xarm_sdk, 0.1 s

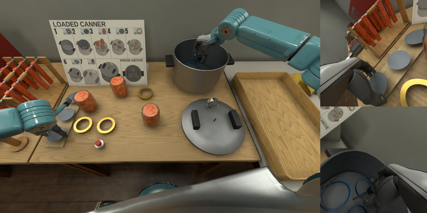R 656 -320 934, 4 -1 -100, 100 7 3, 44, tips 15 17 124, 24 76 125, 6 76 126. L 440 354 830, 0 0 -100, -37 -93 0, 63, tips 15 -6 124, 24 -84 126, 6 -84 126. Base. Camera 150 -15 1322, 55 -12 -82, -21 -98 0
right.set_servo_cartesian([655.7, -320.1, 934.5, 178.0, 0.7, 93.9])
right.set_gripper_position(388)
right.move_thumb(15.0, 17.4, 124.1)
right.move_index(23.9, 76.3, 125.3)
right.move_middle(6.5, 76.1, 125.5)
left.set_servo_cartesian([440.5, 354.0, 829.7, 179.8, -0.1, -21.6])
left.set_gripper_position(555)
left.move_thumb(15.4, -6.4, 124.5)
left.move_index(23.8, -84.5, 125.6)
left.move_middle(6.1, -83.6, 125.7)
base.move(0.0, 0.0, 0.0)

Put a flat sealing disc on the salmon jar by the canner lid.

right.set_servo_cartesian([652.6, -316.5, 957.1, 177.7, 0.0, 93.6])
right.set_gripper_position(587)
right.move_thumb(15.0, 3.6, 124.1)
right.move_index(23.9, 90.1, 125.3)
right.move_middle(6.5, 90.0, 125.5)
left.set_servo_cartesian([440.7, 347.6, 841.3, 179.8, -0.1, -21.9])
left.set_gripper_position(423)
left.move_thumb(15.4, -10.4, 124.6)
left.move_index(23.7, -83.2, 125.6)
left.move_middle(6.1, -82.2, 125.5)
base.move(0.0, 0.1, 0.0)
